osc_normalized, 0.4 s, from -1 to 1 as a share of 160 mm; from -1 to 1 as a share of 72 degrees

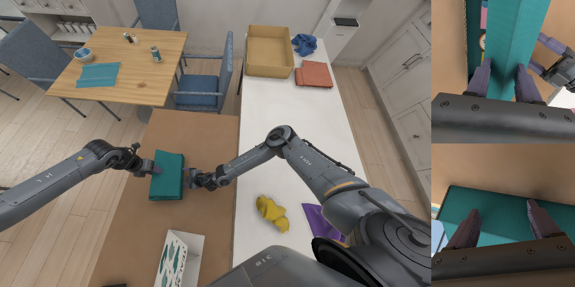R 442 57 45, 53 52 -68, -85 38 -37, 75. L 496 171 165, -11 -25 -96, -39 -88 27, 40. Base. Camera 215 -25 868, 38 -18 -91, -42 -91 0

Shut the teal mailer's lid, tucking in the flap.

[0.000, 0.000, 0.000, 0.000, 0.000, 0.000, -0.59, 0.049, 0.110, -0.188, -0.178, 0.083, -0.002, 0.16, 0.000, 0.000, 0.000]
